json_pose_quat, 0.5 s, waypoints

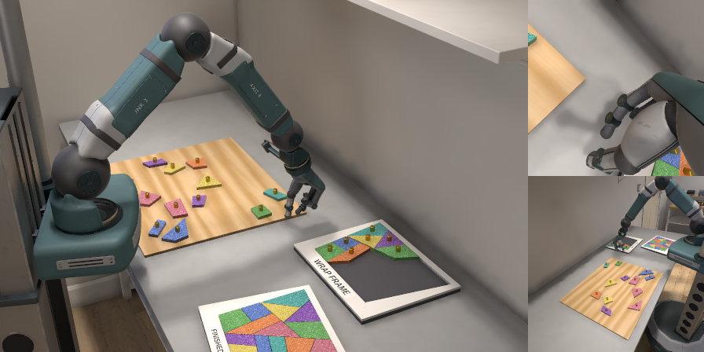R 534 221 54, -31 -10 -95, 89 33 -32, 12, tips 18 14 125, 22 42 118, 5 40 64. Base. Camera 302 -1335 985, 8 88 -46, 99 -11 -4
{"arm": {"position": [0.534, 0.221, 0.054], "rotation": [0.100, -0.563, -0.810, 0.128], "gripper": 0.012, "thumb": [0.018, 0.014, 0.125], "index": [0.022, 0.042, 0.118], "middle": [0.005, 0.040, 0.064]}, "base": [0.000, 0.000, 0.000]}

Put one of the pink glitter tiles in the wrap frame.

{"arm": {"position": [0.364, 0.345, 0.054], "rotation": [0.066, -0.376, -0.912, 0.150], "gripper": 0.013, "thumb": [0.018, 0.013, 0.125]}}
